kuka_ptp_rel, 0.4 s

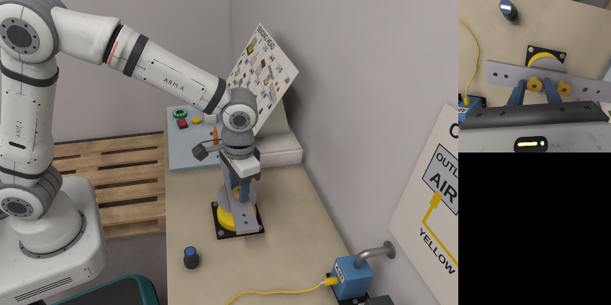R joints 24 18 105 0 58 -25, 508 -202 120, 0 0 -100, -2 100 0, 37. Torso joints 433. Camera 267 -688 673, 32 71 -63, 91 -42 -2

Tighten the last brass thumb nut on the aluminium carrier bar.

PTP_REL {A1 -0.05, A2 0.10, A3 -0.17, A4 -0.11, A5 0.23, A6 -47.90}
